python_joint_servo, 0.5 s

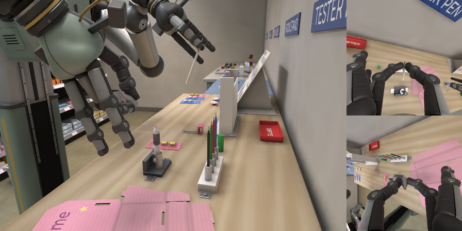R joints 115 67 -122 87 -47 35 -155, 617 -362 1052, 30 58 -76, 21 -82 -54, 6, tips 0 -12 144, 23 85 143, 0 12 146, -23 87 141. L joints 47 3 -53 109 43 -98 118, 630 -54 1130, 76 -19 -62, 4 -94 34, 0, tips 0 10 144, 23 -84 142, 0 -8 146, -23 -84 142. Torso joints 760. Camera 839 -689 1134, -39 88 -27, 92 40 -3
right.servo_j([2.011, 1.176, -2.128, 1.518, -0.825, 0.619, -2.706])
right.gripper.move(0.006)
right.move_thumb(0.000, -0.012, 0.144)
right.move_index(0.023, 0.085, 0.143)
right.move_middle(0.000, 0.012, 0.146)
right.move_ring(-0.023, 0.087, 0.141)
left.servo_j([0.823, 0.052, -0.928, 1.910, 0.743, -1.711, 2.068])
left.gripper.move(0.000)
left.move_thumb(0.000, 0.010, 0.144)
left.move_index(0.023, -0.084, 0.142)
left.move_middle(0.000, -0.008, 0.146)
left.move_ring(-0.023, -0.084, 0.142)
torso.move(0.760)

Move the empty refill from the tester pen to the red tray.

right.gripper.move(0.000)
right.move_thumb(0.000, 0.007, 0.135)
right.move_middle(0.000, -0.017, 0.130)
left.servo_j([0.846, -0.020, -0.539, 1.719, 0.815, -1.834, 2.008])
left.move_thumb(0.000, 0.000, 0.140)
left.move_index(0.023, -0.078, 0.145)
left.move_middle(0.000, 0.007, 0.139)
left.move_ring(-0.023, -0.078, 0.145)
